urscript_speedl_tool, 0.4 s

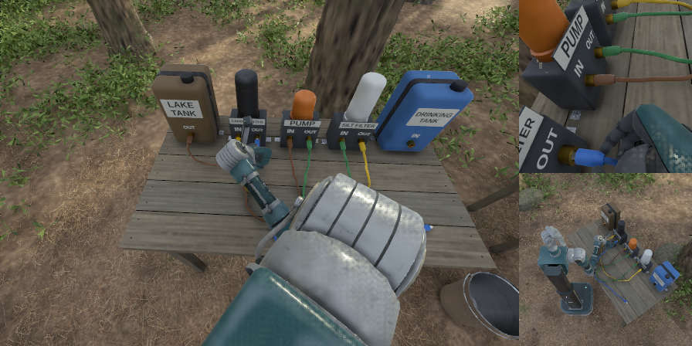R -10 598 516, -19 61 77, 93 36 -5, 6, tips 16 32 122, 16 63 123, 6 44 73, -10 41 65, -21 40 58. Base. Head -53 56. Camera 1461, 0 83 56, 100 0 0

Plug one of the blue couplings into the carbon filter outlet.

speedl(in_tool([0.000, 0.000, 0.000, 0.00, 0.00, 0.00]), a=5)
rq_move(239)
set_thumb([0.000, 0.013, 0.000])
set_index([0.000, -0.007, 0.000])
set_middle([0.000, -0.002, -0.001])
set_ring([0.000, -0.003, 0.000])
set_little([0.002, 0.000, -0.001])
set_base([0.000, 0.000, 0.000])
set_head([0.00, 0.00])
